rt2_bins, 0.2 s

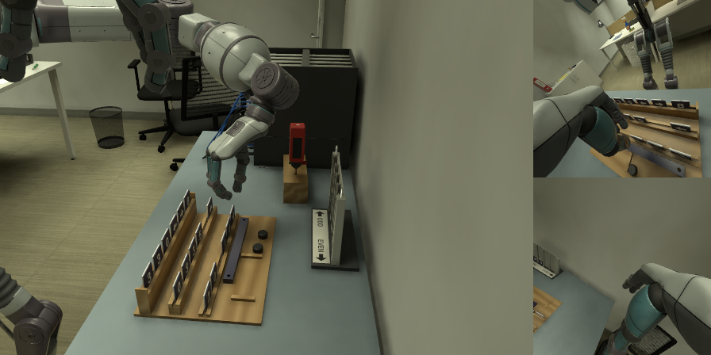R 605 -339 1340, 0 0 -100, 100 0 0, 119, tips 21 -14 152, 30 130 154, 6 130 155. L 653 122 952, 1 -2 -100, 73 68 -1, 14, tips 21 -41 154, 30 -75 154, 6 -76 155. Base. Camera 808 -720 1433, -7 88 -47, 100 8 0

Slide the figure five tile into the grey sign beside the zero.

0 128 128 128 128 128 128 0 128 128 128 128 128 128 128 128 128 117 124 123 128 128 100 224 128 128 128 128 128 128 128 128 128 128 128 128
